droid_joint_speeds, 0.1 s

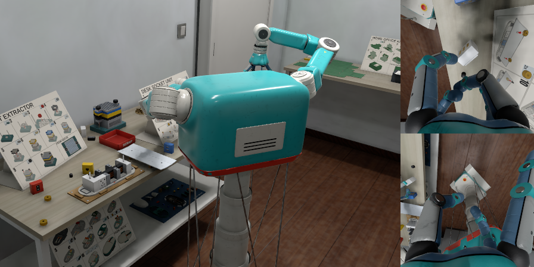R joints 86 77 -55 122 112 -101 -112, 354 -273 359, 0 0 -100, -100 0 0, 19, tips 0 -16 123, 93 0 111, 0 16 123, -96 0 108. L joints 68 6 -52 55 -124 94 126, 521 12 91, 0 0 -100, 29 96 -1, 0, tips 0 -18 98, 28 0 123, 0 -19 87, -28 0 123. Torso joints 493. Base. Camera -1192 727 912, 82 -39 -41, -41 -91 4

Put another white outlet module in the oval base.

[-0.01, 0.01, 0.00, 0.00, 0.00, 0.00, -0.01, 0.85, 0.000, 0.000, 0.000, 0.000, 0.000, 0.000, 0.000, 0.000, 0.000, 0.000, 0.000, 0.000, -0.13, -0.08, -0.15, -0.15, -0.13, -0.23, -0.03, 1.00, 0.000, 0.000, 0.000, 0.000, 0.000, 0.000, 0.000, 0.000, 0.000, 0.000, 0.000, 0.000, 0.000, 0.000, 0.000, 0.00]
